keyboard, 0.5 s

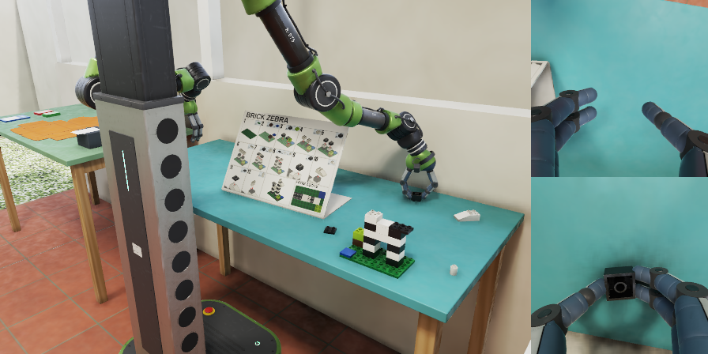R 486 557 1294, 0 100 0, -93 0 37, 25, tips 0 -21 144, 12 22 146, -12 21 147. L -295 409 1541, 0 100 0, -77 0 64, 50, tips 0 34 145, 12 -33 146, -12 -33 146. Base. Camera 581, -1 35 94, 100 2 0

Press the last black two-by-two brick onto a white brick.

R> a1 r21 i1 e1 j2 x15 L> d17 r44 w33 i1 e2
